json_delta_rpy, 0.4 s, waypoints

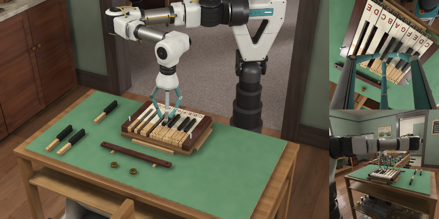R 391 -415 92, -3 -6 -100, 51 86 -7, 28, tips 0 -21 200, 18 10 199, -17 10 200. Base. Camera 1845 -456 1072, -84 2 -54, 4 100 -3

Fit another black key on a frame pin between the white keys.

{"arm": {"position": {"x": -90.4, "y": -129.8, "z": 12.9}, "rotation": {"roll": 0.7, "pitch": -0.3, "yaw": 0.0}, "grip": 0.20, "thumb": {"thumb_x": 0.0, "thumb_y": -3.4, "thumb_z": 0.0}, "index": {"index_x": 2.5, "index_y": 1.7, "index_z": 0.0}, "middle": {"middle_x": -3.5, "middle_y": 1.7, "middle_z": 0.0}}, "base": {"forward": 0.0, "left": 0.1, "turn_left": 0.0}}
